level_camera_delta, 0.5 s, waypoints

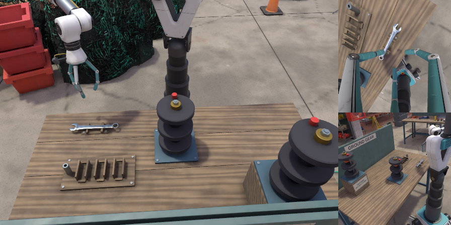R -386 779 869, 5 98 -19, -2 19 98, 69, tips 0 -41 200, 36 21 200, -35 20 199. Base. Camera 971, -1 73 68, 100 1 0

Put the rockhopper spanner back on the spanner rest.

R500490508501500500501t500500500i500500500m500500500 B500500500
